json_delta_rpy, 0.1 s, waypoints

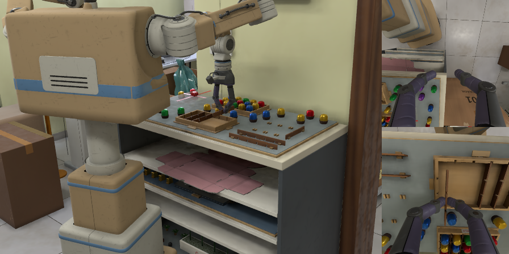R 381 -268 75, 0 -1 -100, 34 94 -1, 0, tips 0 -6 145, 0 8 146. L 316 259 186, -1 0 -100, 26 97 0, 35, tips 0 26 147, 0 -25 146. Base. Camera -1097 -814 550, 86 40 -32, 40 -91 -4

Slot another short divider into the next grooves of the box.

{"right": {"position": {"x": 2.6, "y": 55.8, "z": -10.0}, "rotation": {"roll": 0.3, "pitch": 0.1, "yaw": 0.1}, "thumb": {"thumb_x": 0.0, "thumb_y": 9.9, "thumb_z": -5.0}, "index": {"index_x": 0.0, "index_y": -14.9, "index_z": -7.4}}, "left": {"rotation": {"roll": -0.1, "pitch": -0.1, "yaw": -0.6}, "grip": 0.27, "thumb": {"thumb_x": 0.0, "thumb_y": 0.0, "thumb_z": 0.1}, "index": {"index_x": 0.0, "index_y": 0.2, "index_z": 0.5}}}
